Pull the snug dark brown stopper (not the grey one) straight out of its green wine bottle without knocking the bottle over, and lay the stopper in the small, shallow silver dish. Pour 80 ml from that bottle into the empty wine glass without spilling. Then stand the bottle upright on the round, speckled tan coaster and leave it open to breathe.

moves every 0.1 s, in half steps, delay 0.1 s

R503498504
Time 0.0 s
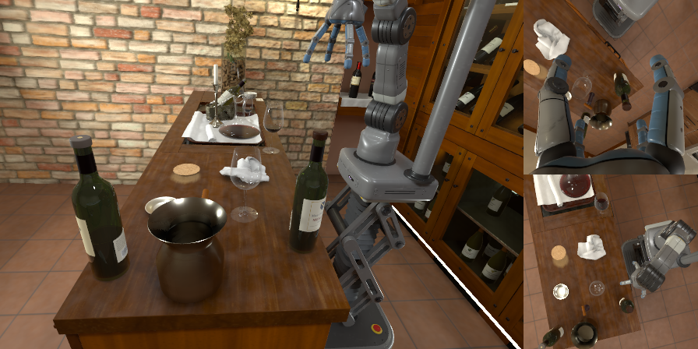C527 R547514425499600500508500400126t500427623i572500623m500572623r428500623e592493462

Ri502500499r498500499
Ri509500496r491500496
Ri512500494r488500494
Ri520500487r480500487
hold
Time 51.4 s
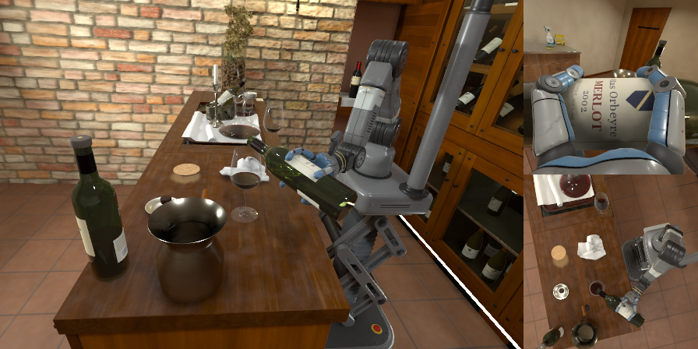C527 R528573384429500430442557559089t500444622i553500623m500546623r453500622e588512448

Rt499530499i465512497m489449477r552511478
Rt499530499i465512497m489449477r552511478
Rt499531498i465512496m489449476r552510477
Rt499531498i465512496m489449476r552510477
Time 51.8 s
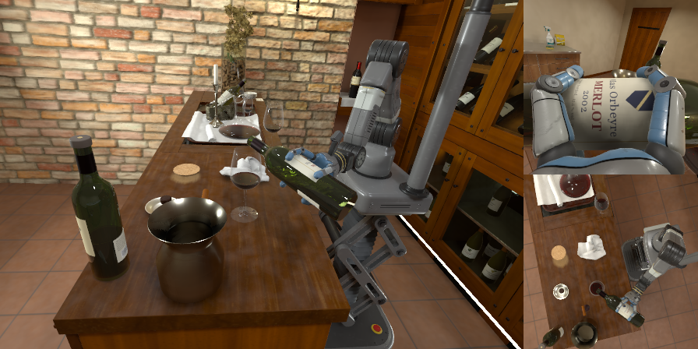C527 R528573384429500430442557559089t500444622i553500623m500546623r453500622e588512448

Rt499531499i465512497m489449477r552510478
Rt499530499i465512497m489449477r552511478
Rt499530499i465512497m489449477r552511478
Rt499531498i465512496m489449476r552510477
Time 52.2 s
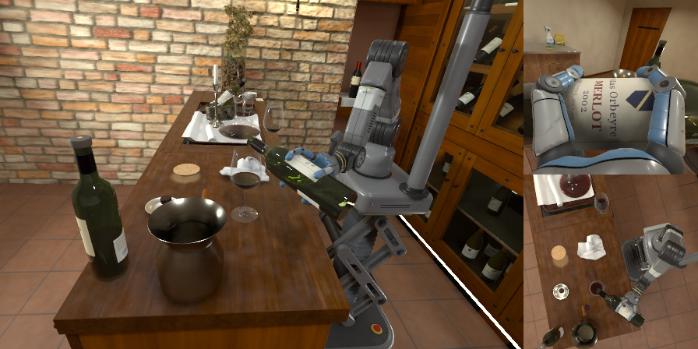C527 R528573384429500430442557559089t500444622i553500623m500546623r453500622e588512448

Rt499531498i465512496m489449476r552510477
Rt499531499i465512497m489449477r552510478
Rt499530499i465512497m489449477r552510478
Rt499530499i465512497m489449477r552510478
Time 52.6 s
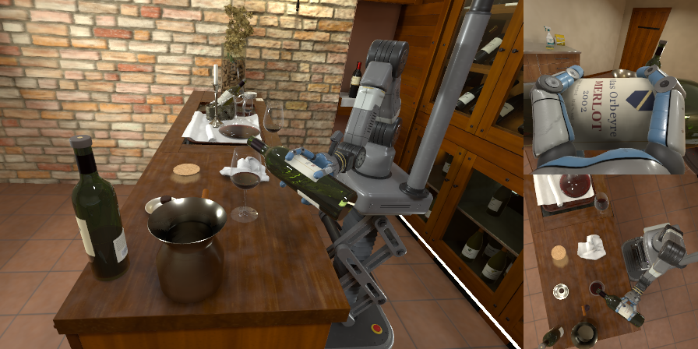C527 R528573384429500430442557559089t500444622i553500623m500546623r453500622e588512448

Rt499531498i465512496m489449476r552510477
Rt499531498i465512496m489449476r552510477
Rt499531499i465512497m489449477r552510478
Rt499530499i465512497m489449477r552510478
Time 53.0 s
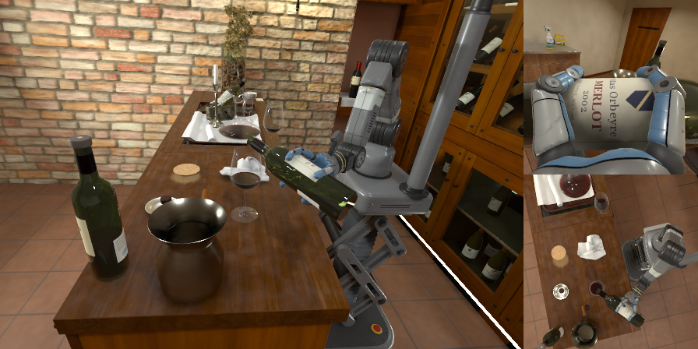C527 R528573384429500430442557559089t500444622i553500623m500546623r453500622e588512448

Rt499530499i465512497m489449477r552510478
Rt499531498i465512496m489449476r552510477
Rt499531498i465512496m489449476r552510477
R503496504502500500500t499530499i465512497m489449477r552510478
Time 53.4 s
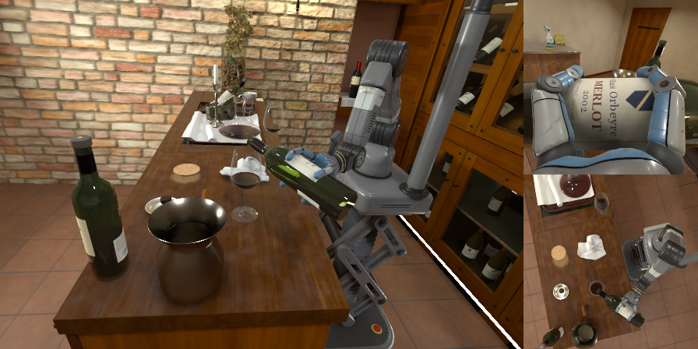C527 R528573384429500430442557559089t500444622i553500623m500546623r453500622e588512448

R501502506505500503500t499530499i465512497m489449477r552510478
R499512506507500507500t499530499i465512497m489449477r552510478
R495522509514500512500t499530498i465512496m489449476r552510477
R493524509519500517500t499531498i465512496m489449476r552510477
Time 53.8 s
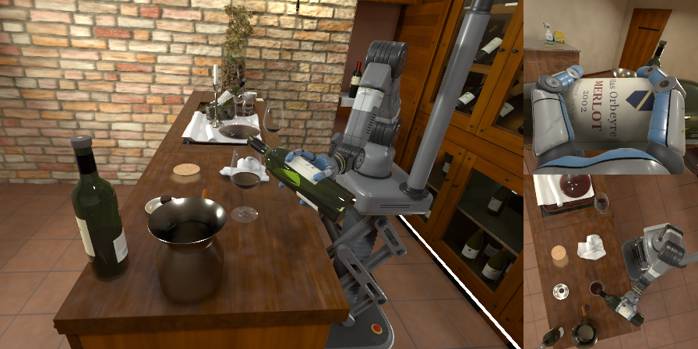C527 R527575384429500430441553561089t500444622i553500623m500546623r453500622e586513447

R489516510522502523500t499530499i465512497m489449477r552510478
R485506508524504525500t499530499i465512497m489449477r552510478
R477492509524506525500t499530499i465512497m489449477r552510478
R469480509522508525500t499530498i465512496m489449476r552510477
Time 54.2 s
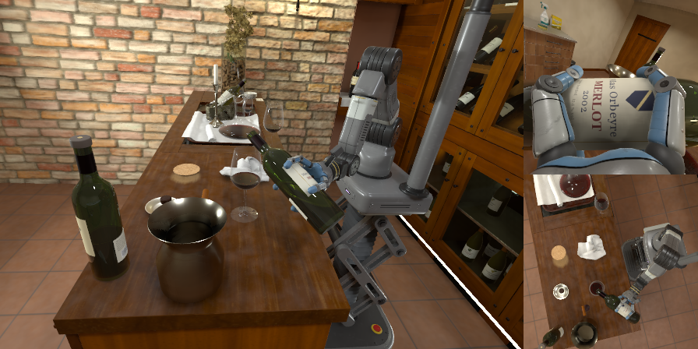C527 R524580386428499431434532569089t500444622i553500623m500546623r453500622e583517445

R457462510520514523500t499530498i465512496m489449476r552510477
R447448512517518522500t499530499i465512497m489449477r552510478
R438434517513520516500t499530499i465512497m489449477r552510478
R432428522508522511500t499530499i465512497m489449477r552510478
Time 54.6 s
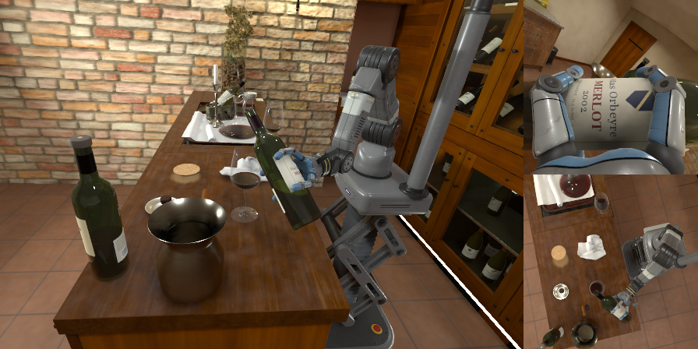C527 R515574387422496438438507578089t500444622i553500623m500546623r453500622e582516447

R431426526501522508500t499530499i465512497m489449477r552510478
R430428532496522503500t499531499i465512497m489449477r552510478
R429432541494520501500t499531499i465512497m489449477r552510478
R426436549496520499500t499531498i465512496m489449476r552510477
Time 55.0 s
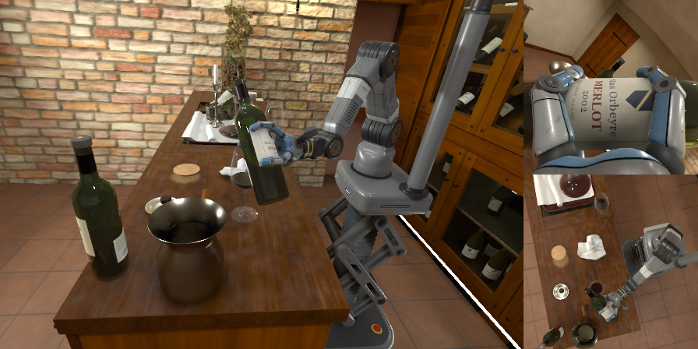C527 R499560393413492451451500587089t500444622i553500623m500546623r453500622e582513452

R427446555498520500500t499531498i465512496m489449476r552510477
R430456561502520502500t499531499i465512497m489449477r552510478
R433472568506520501500t499530499i465512497m489449477r552510478
R434480574510518503500t499530499i465512497m489449477r552510478
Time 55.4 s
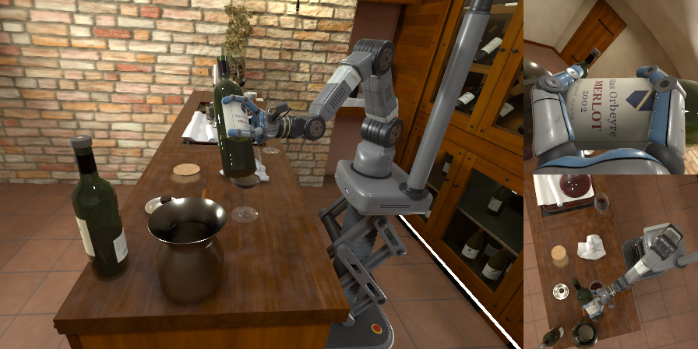C527 R482549404407491464464499593089t500444622i553500623m500546623r453500622e580512456

R435490580512518502500t499531499i465512497m489449477r552510478
R438498584516518502500t499531499i465512497m489449477r552510478
R442504585518518501500t499531499i465512497m489449477r552510478
R444510589520516501500t499531499i465512497m489449477r552510478
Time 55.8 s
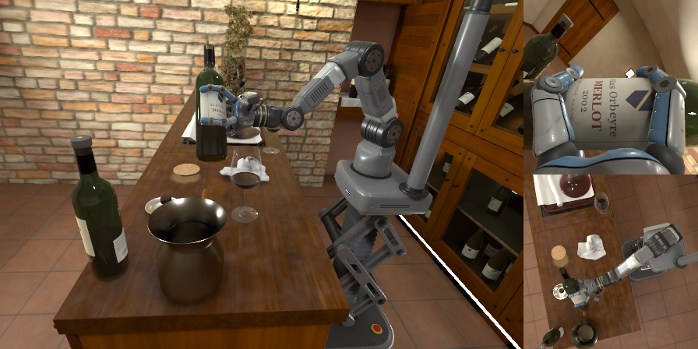C527 R468548421403492476477488597089t500444623i553500623m500546623r453500622e574514460

R447516593522516501500t499531498i465512496m489449476r552510477
R449522596522516499500t499531498i465512496m489449476r552510477
R451524596524514499500t499531499i465512497m489449477r552510478
R455526593524514499500t499531499i465512497m489449477r552510478
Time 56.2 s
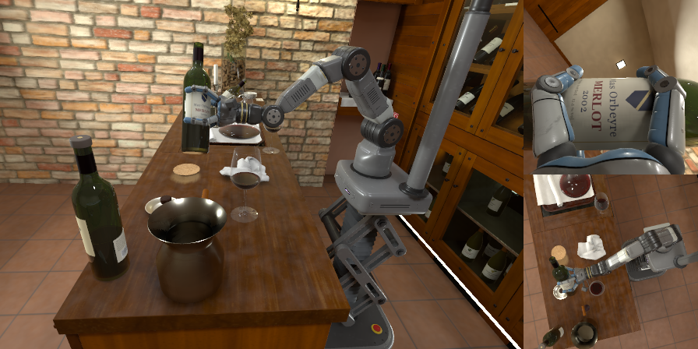C527 R455552440401494487489472595089t500444622i553500623m500546623r453500622e567518464

R457530593524514499500t499531499i465512497m489449477r552510478
R459534595526512498500t499531499i465512497m489449477r552510478
R461538595526512496500t499531499i465512497m489449477r552510478
R465540594526510496500t499531499i465512497m489449477r552510478
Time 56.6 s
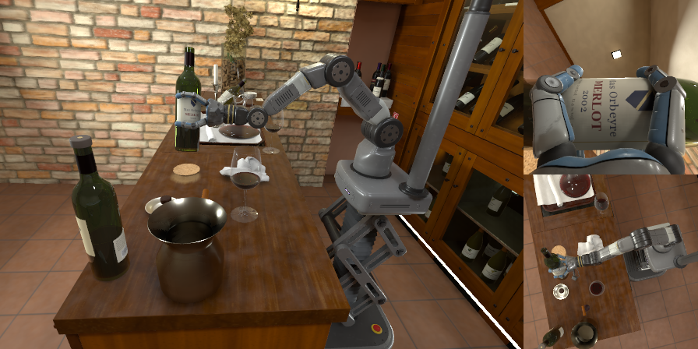C527 R445560460400496495498453588089t500444623i553500623m500546623r453500622e559525471

R467546592526510496500t499531499i465512497m489449477r552510478
R470552587524510497500t499531498i465512496m489449476r552510477
R477558576522508497500t499531498i465512496m489449476r552510477
R481562565520506497500t499531499i465512497m489449477r552510478
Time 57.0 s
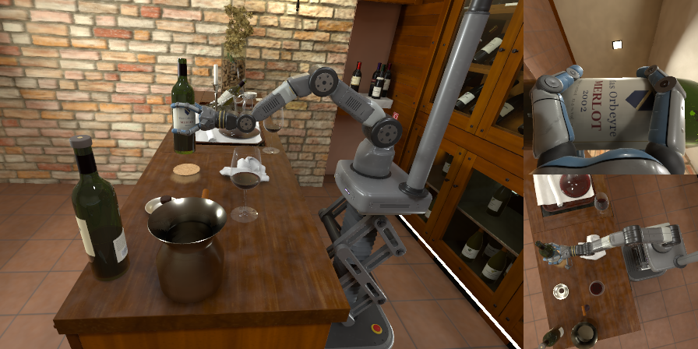C527 R437571479400499503503437578089t500444623i553500623m500546623r453500622e552534478

R490560544512504496500t499531499i465512497m489449477r552510478
R497552521506502497500t499531499i465512497m489449477r552510478
R503538506t499531499i465512497m489449477r552510478
R504524499t499531499i465512497m489449477r552510478
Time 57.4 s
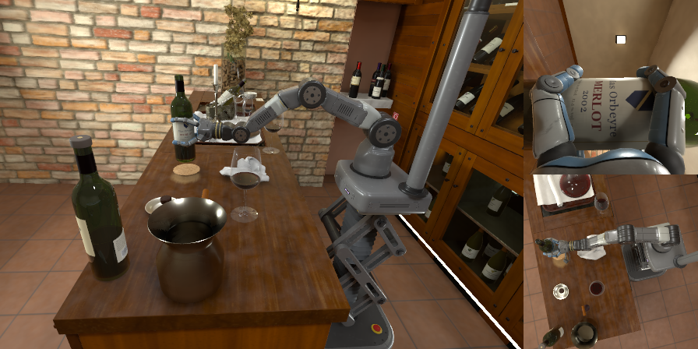C527 R434585489400500506504429570089t500444623i553500623m500546623r453500622e547545482

R504508499498500500500t499531499i465512497m489449477r552510478
R504498499t499531499i465512497m489449477r552510478
Rt499531499i465512497m489449477r552510478
Rt499531499i465512497m489449477r552510478
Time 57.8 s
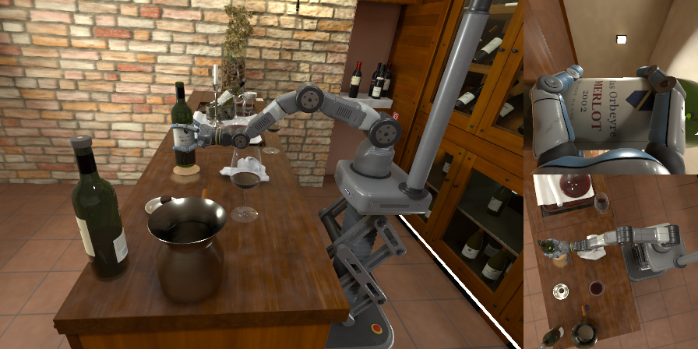C527 R434589489400500506504429570089t500444623i553500623m500546623r453500622e546548482

Rt499531499i465512497m489449477r552510478
Rt499531499i465512497m489449477r552510478
Rt499531499i465512497m489449477r552510478
R504494499t499531499i465512497m489449477r552510478
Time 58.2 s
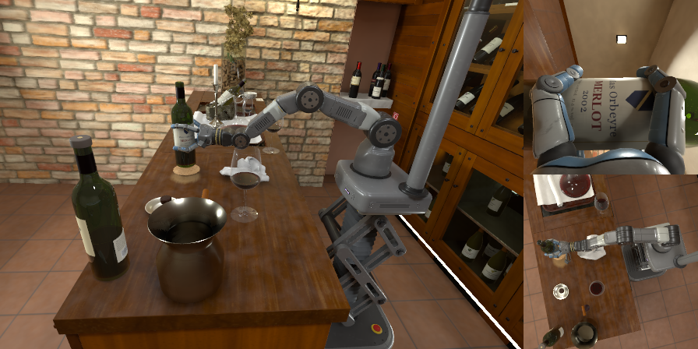C527 R434589489400500506504429570089t500444623i553500623m500546623r453500622e546547482

Rt499531499i465512497m489449477r552510478
Rt499531499i465512497m489449477r552510478
Rt499531499i465512497m489449477r552510478
Rt499531499i465512497m489449477r552510478
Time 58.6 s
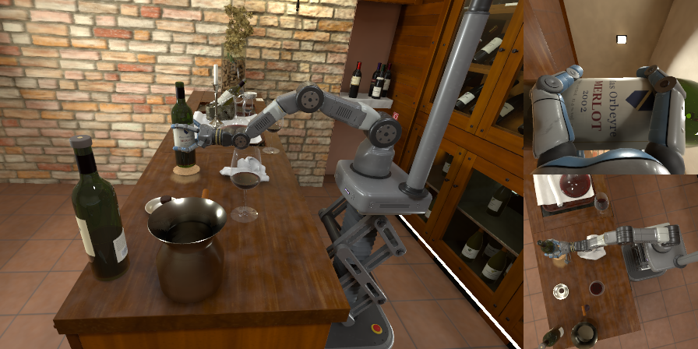C527 R434589489400500506504429570089t500444623i553500623m500546623r453500622e546547482

R502498502t499531499i465512497m489449477r552510478
R502508502t499531499i465512497m489449477r552510478
R504514501t499531499i465512497m489449477r552510478
R504514501t499531499i465512497m489449477r552510478
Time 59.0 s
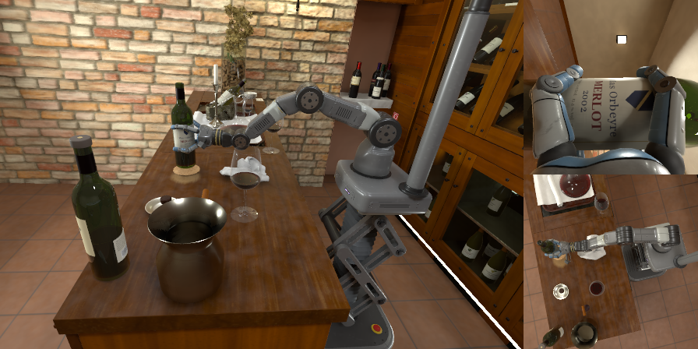C527 R434590489400500506504429571089t500444623i553500623m500546623r453500622e546548482

R504510499t499531498i465512497m489449477r552510478
R502506500t499531498i465512497m489449477r552510478
Rt499531499i465512497m489449477r552510478
R504496501t499531499i465512497m489449477r552510478
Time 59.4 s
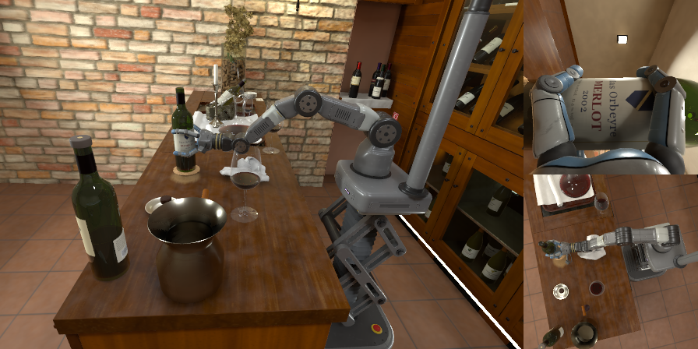C527 R434594489400500506504429570089t500444622i553500623m500546623r453500622e545551482

Rt499531499i465512497m489449477r552510478
Rt499531499i465512497m489449477r552510478
Rt499531499i465512497m489449477r552510478
R502498502500500500500t499516501i481503501m494469493r531504494
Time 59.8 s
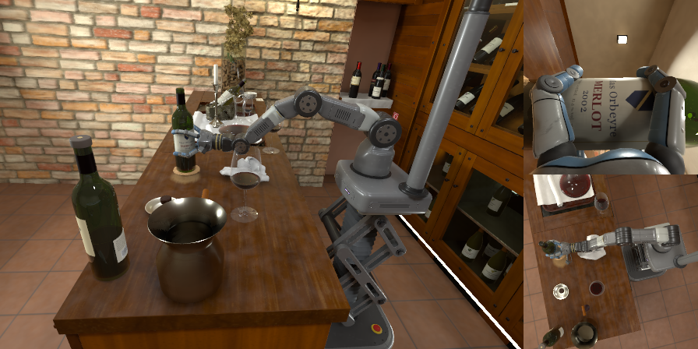C527 R434594489400500506504429571089t500444623i553500623m500546623r453500622e545551482

Rt500501500i500500501m500500501r500500501
Rt500498500i502500500m500502500r498500500
Rt500497500i502500500m500503500r497500500
Rt500493500i508500500m500513500r487500500
